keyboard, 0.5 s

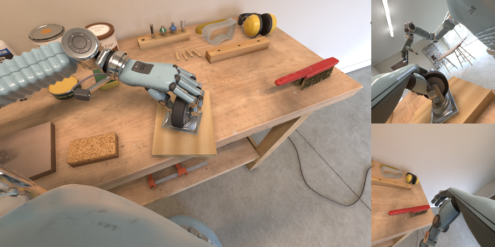R 355 146 283, 0 100 0, 39 0 92, 108, tips 16 23 126, 25 155 127, 7 155 127, -11 156 122, -28 156 103. L -12 327 265, 30 95 -7, -93 31 21, 34, tips 16 -65 127, 25 -115 128, 6 -115 127, -11 -111 122, -27 -109 106. Camera 394, 0 82 57, 100 0 0

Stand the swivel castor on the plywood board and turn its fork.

L> z14 thumb -1 29 3 index 1 -26 2 middle 0 -20 2 ring 0 -15 0 little 0 -15 0
